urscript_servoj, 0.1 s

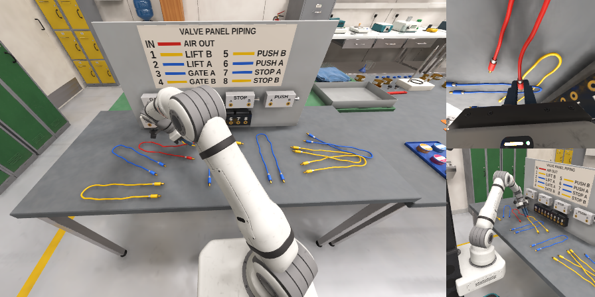R joints -38 42 80 -30 75 126, 585 274 55, 13 -51 -85, 97 25 0, 12. Torso joints 405. Base. Head -3 46. Camera 4 145 597, 70 -4 -72, -6 -100 0
servoj([-0.6626, 0.7312, 1.3930, -0.5233, 1.3013, 2.1974])
rq_move(227)
set_torso([0.405])
set_base([0.000, 0.000, 0.0000])
set_head([-0.0604, 0.7999])

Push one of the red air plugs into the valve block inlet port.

servoj([-0.6795, 0.6931, 1.4435, -0.5866, 1.1968, 2.0450])
rq_move(255)
set_base([0.000, 0.000, 0.0001])
